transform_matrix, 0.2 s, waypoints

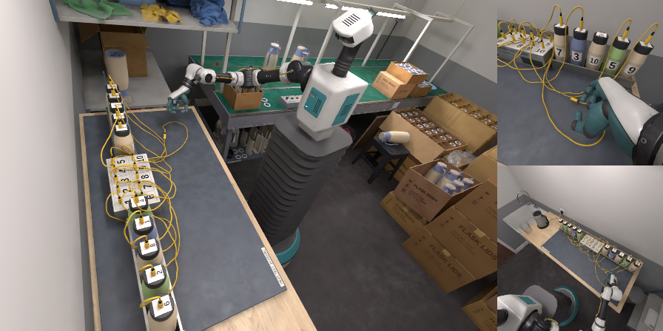R 502 -418 131, 10 48 -87, 98 -21 0, 10, tips 18 29 107, 18 65 108, 6 43 74, -10 40 67, -21 39 60. Base. Camera 963 549 870, -54 -49 -68, -79 57 21
matrix: 0.184 0.978 0.099 0.502 0.855 -0.209 0.475 -0.418 0.485 -0.003 -0.874 0.131; gripper: 0.010; thumb: 0.018 0.029 0.107; index: 0.018 0.065 0.108; middle: 0.006 0.043 0.074; ring: -0.010 0.040 0.067; little: -0.021 0.039 0.060
base: 0.000 0.000 0.000

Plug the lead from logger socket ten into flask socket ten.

matrix: 0.249 0.958 0.145 0.533 0.838 -0.288 0.463 -0.408 0.485 0.006 -0.874 0.094; index: 0.017 0.065 0.107; middle: 0.006 0.044 0.075
